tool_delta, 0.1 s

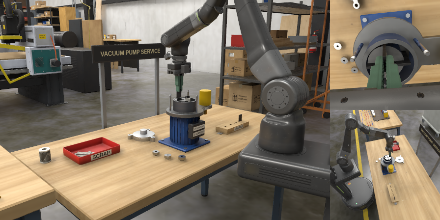R 66 254 1376, 0 100 0, 72 0 69, 4. Base. Camera 514, 0 25 97, 100 0 0

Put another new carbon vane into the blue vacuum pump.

R500499518500500500496 B500500500
